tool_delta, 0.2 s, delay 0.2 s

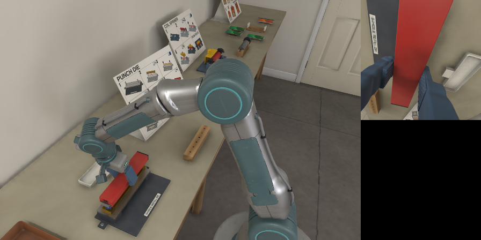R -162 731 658, 13 94 32, -92 -1 40, 46. Base. Camera 820, 4 60 80, 100 -6 0

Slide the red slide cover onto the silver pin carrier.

R503500498500500500490 B500500500
